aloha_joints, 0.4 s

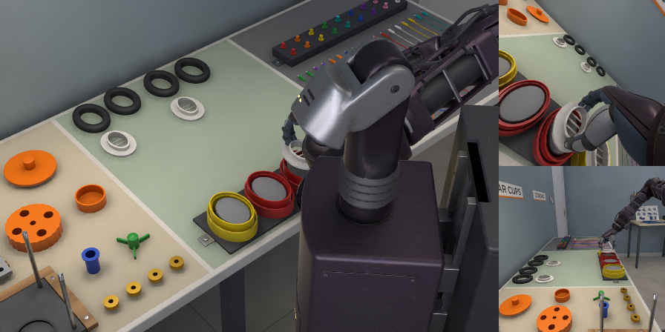R joints 68 145 -111 138 32 -33 73, 124 -474 84, 0 -1 -100, 70 -72 0, 54, tips 13 6 105, 20 73 105, 5 73 105, -9 36 47, -18 35 43. Torso joints 627. Base. Camera 123 659 1061, 7 -74 -67, -100 -8 -1
[1.191, 2.538, -1.929, 2.411, 0.551, -0.577, 1.280, 0.67, 0.013, 0.006, 0.105, 0.020, 0.073, 0.105, 0.005, 0.073, 0.105, -0.009, 0.036, 0.047, -0.018, 0.035, 0.043, 0.627, 0.000, 0.000, 0.000]

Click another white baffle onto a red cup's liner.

[1.188, 2.530, -1.924, 2.405, 0.557, -0.578, 1.281, 0.49, 0.013, 0.019, 0.104, 0.019, 0.066, 0.106, 0.005, 0.068, 0.105, -0.009, 0.036, 0.047, -0.018, 0.035, 0.043, 0.627, 0.000, 0.000, 0.000]
